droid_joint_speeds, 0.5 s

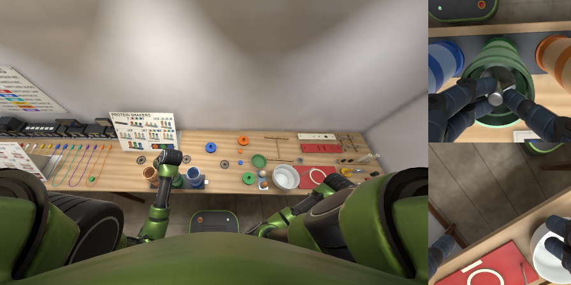R joints 59 -14 125 -34 -89 -126, 190 -520 213, 0 0 -100, 48 88 0, 88, tips 0 -53 145, 12 52 147, -12 52 147. L joints -9 -16 124 -41 -104 -102, 359 245 196, 0 -1 -100, 16 99 -1, 6, tips 0 11 145, 12 -12 147, -12 -12 146. Torso joints 829. Base. Camera 99 -1 968, 51 0 -86, 0 -100 0

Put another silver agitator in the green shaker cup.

[0.00, 0.00, 0.00, 0.00, 0.00, 0.00, 0.30, 0.000, 0.000, 0.000, 0.000, 0.000, 0.000, 0.000, 0.000, 0.000, 0.00, 0.01, -0.01, 0.00, -0.01, 0.02, 0.90, 0.000, 0.015, 0.003, 0.000, -0.015, 0.003, 0.000, -0.013, 0.002, 0.000, 0.000, 0.000, 0.000]
